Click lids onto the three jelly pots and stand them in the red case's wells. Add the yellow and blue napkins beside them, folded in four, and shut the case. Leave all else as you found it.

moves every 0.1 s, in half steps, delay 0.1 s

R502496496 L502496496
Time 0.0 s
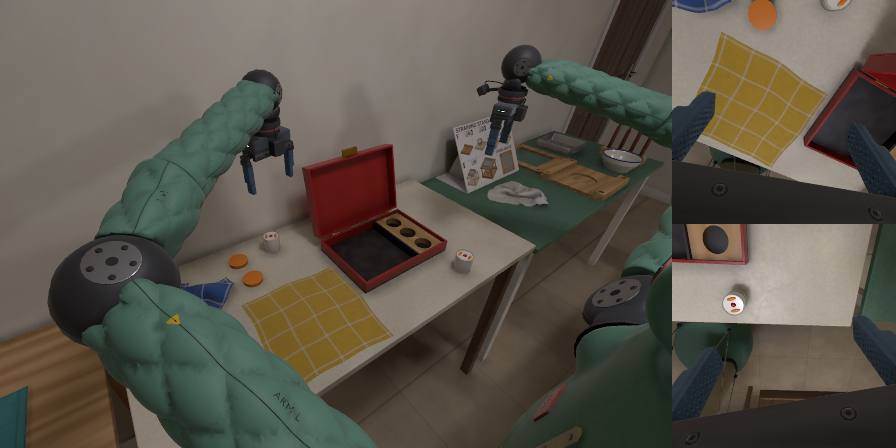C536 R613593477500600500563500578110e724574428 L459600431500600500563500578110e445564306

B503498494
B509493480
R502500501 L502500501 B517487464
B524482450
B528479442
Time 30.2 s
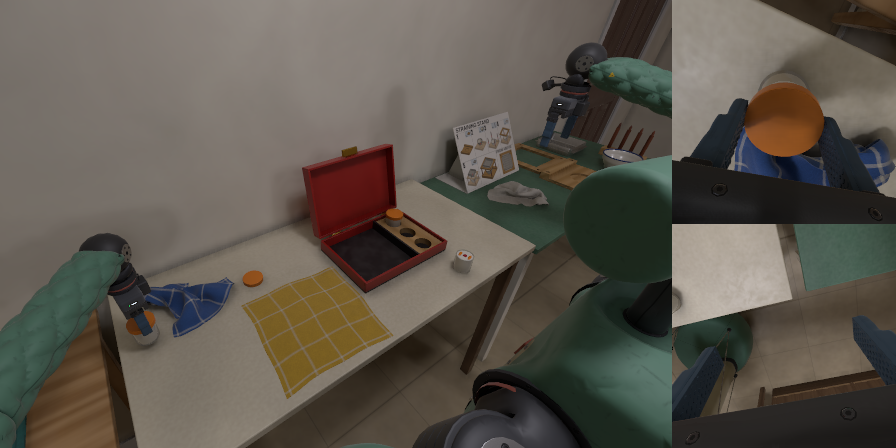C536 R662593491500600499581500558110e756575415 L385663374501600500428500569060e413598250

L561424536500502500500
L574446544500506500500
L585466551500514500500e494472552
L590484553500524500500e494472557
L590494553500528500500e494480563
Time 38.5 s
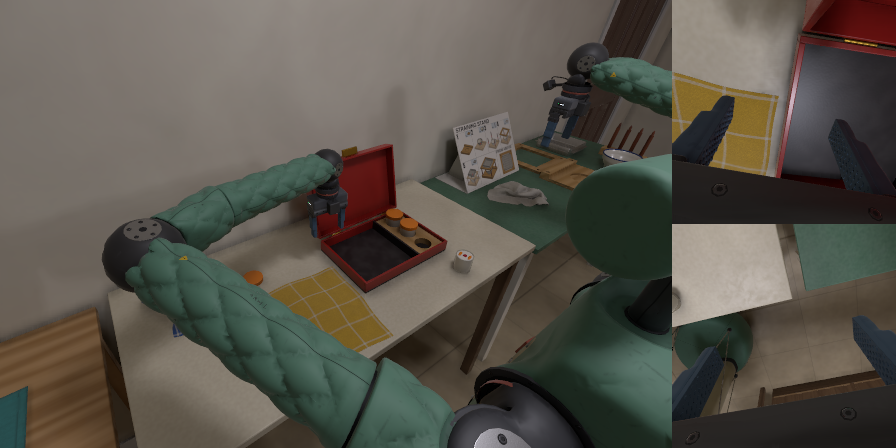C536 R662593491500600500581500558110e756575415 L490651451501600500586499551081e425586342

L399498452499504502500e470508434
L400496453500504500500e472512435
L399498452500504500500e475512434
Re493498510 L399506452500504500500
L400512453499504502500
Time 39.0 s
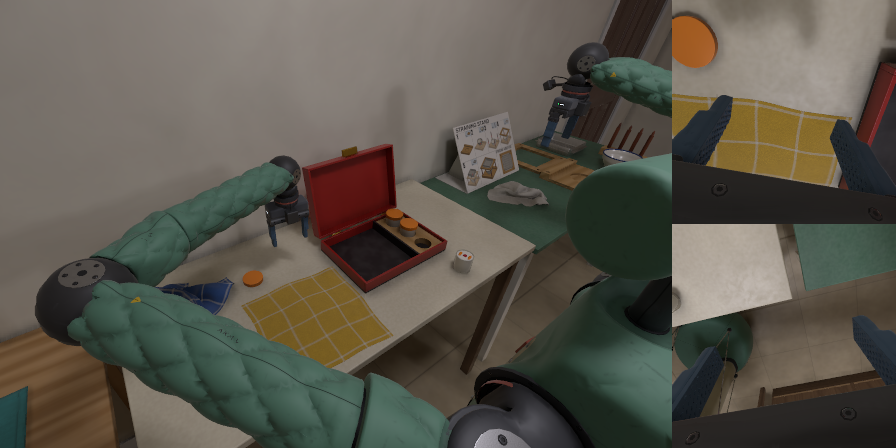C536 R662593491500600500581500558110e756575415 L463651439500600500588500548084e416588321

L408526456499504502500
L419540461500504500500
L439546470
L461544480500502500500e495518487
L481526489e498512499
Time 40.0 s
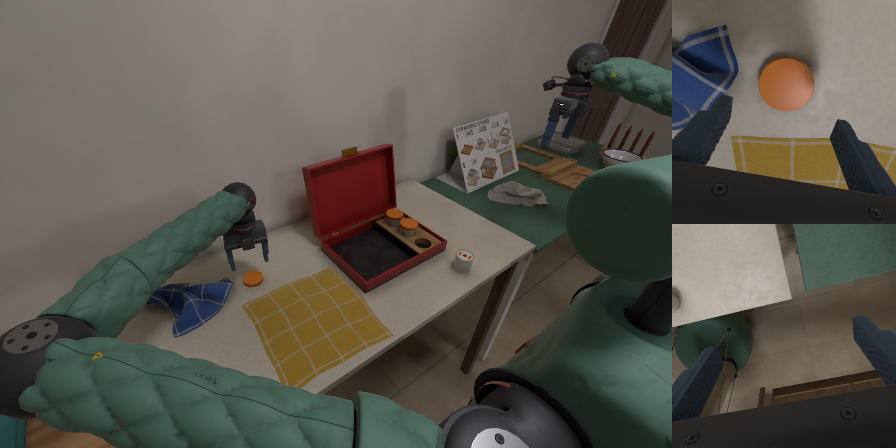C536 R662593491500600500581500558110e756574414 L437664427500600500590500544084e411595304

L497528501
L498554505500500500495
L498564505
L498556504502500501490
L500542500
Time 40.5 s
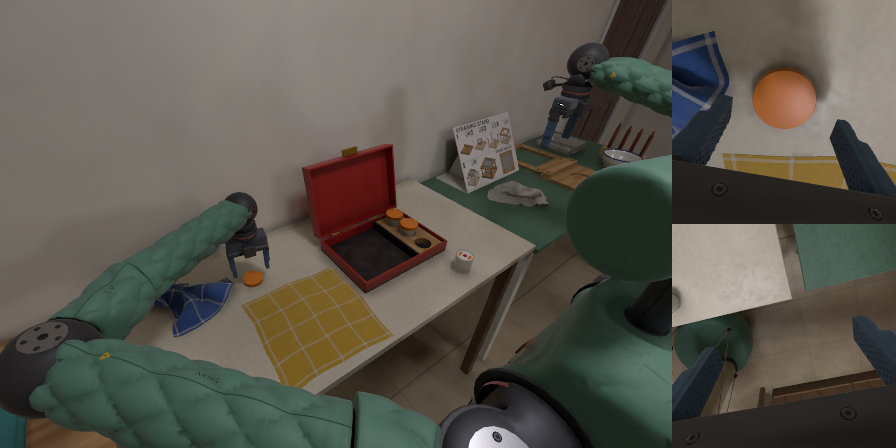C536 R662593491500600500581500558110e756574414 L437674429500600500590500544079e411600306

L501526498e501510512
L499512497500500500500
hold
hold
L501498498500500500460
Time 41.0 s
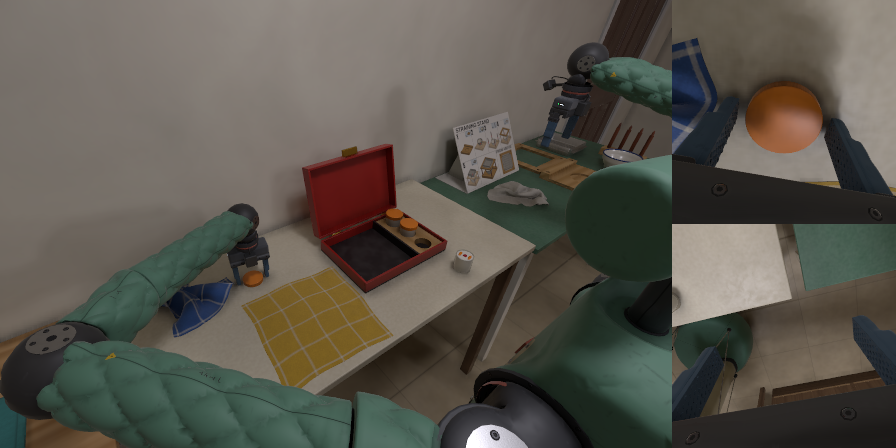C536 R662593491500600500581500558110e756574414 L437681429500600500590500544074e411602307

L501498498500500500460
L499498497500500500460
L499498497500500500490
L501492498500500500490
L503466499500500500490
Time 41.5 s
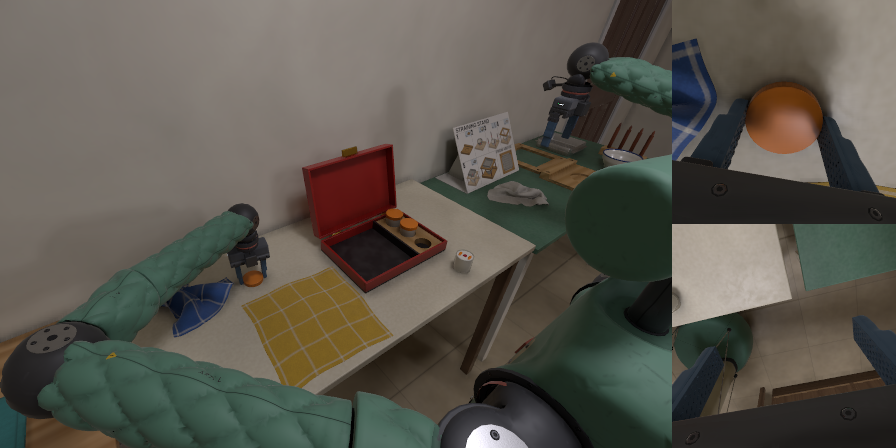C536 R662593491500600500581500558110e756574414 L437681429500600500590500544060e411603307

L505436498
L512412499e504466502
L524396500e507456510
L545400503500502500500e509460519
L565412507500506500500e511464529
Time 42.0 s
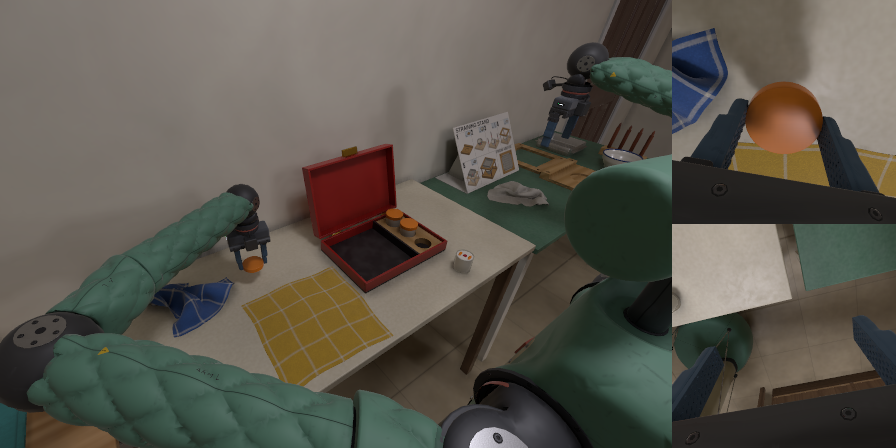C536 R662593491500600500581500558110e756574414 L440663429500600500590500544060e412595306

L584440509500508500500e514470541
L596464510499510497500e515478549
L607480511499510497500
L607492511500510500500
L611498510500510500500
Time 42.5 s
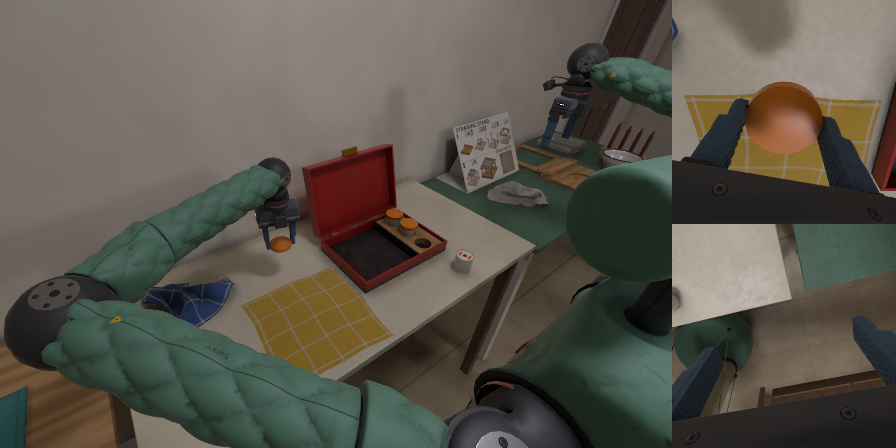C536 R662593491500600500581500558110e756574414 L463649432500600500593500537060e415587315

L609498512501510498500e524494570
L611500512501510498500e527490571
L609498512501510498500e532492576
L610500510500510500500e534496576
L607498511500510500500e537496578
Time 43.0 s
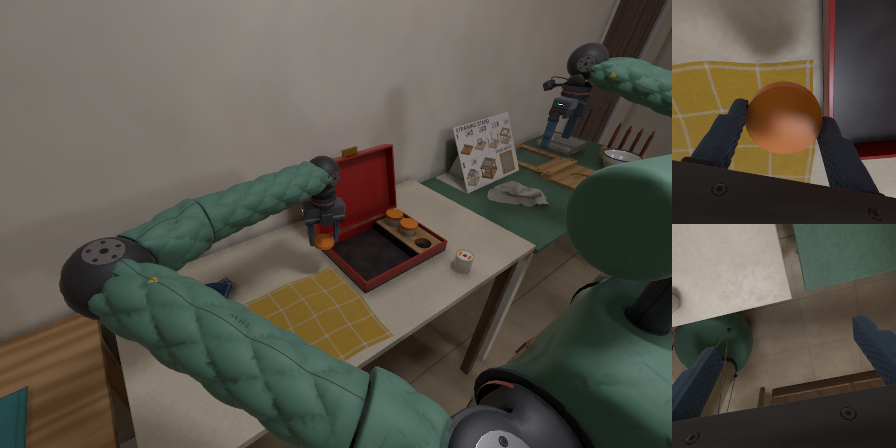C536 R662593491500600500581500558110e756574414 L494649436500600500596500528060e422584333

L611498510501510498500e541496580
L607498511501510498500e545496580
L609498512501510498500e552500585
L609498512500510500500e555500584
L609498512500510500500e561498584
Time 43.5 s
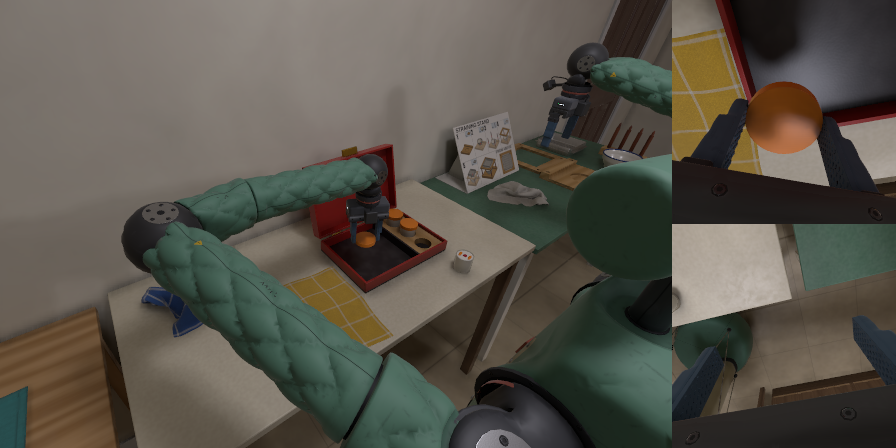C536 R662593491500600500581500558110e756574414 L524649440500600500598500519060e433582353

L607498511501510498500e561498578
L609498512501510498500
L607498511501510498500
L611498510500510500500
L609498512500510500500e580502575
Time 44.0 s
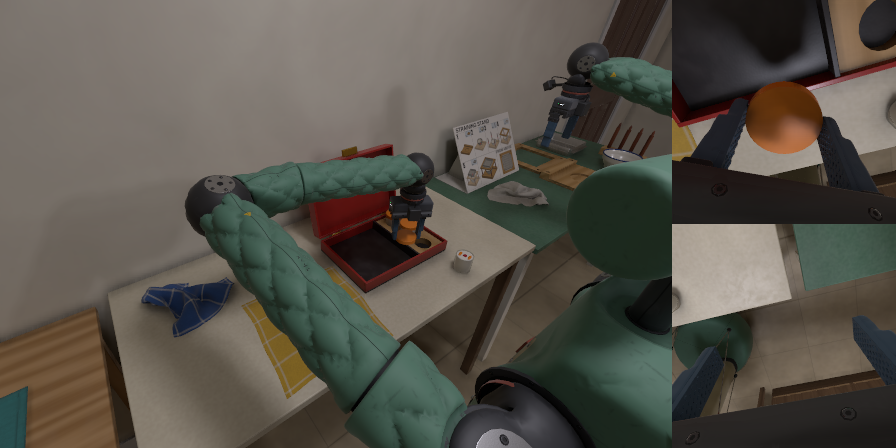C536 R662593491500600500581500558110e756574414 L554650444500600500600500509060e450580374

L611498510501510498500e584498571
L610498510503510499500
L603498509503510499500
L601496510501510498500
L584498509500510500500
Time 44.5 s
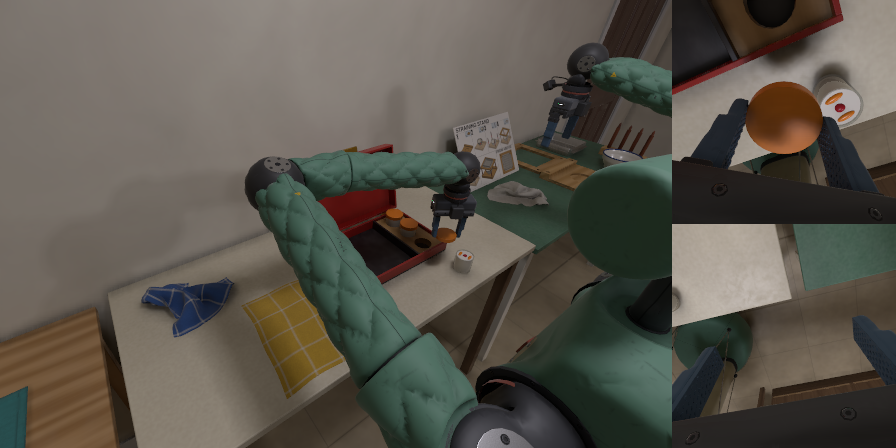C536 R662593491500600500581500558110e756574414 L584650448500600500600500499060e472579391

L566498505500510500500e562506537
L535496500
L512496499
hold
hold
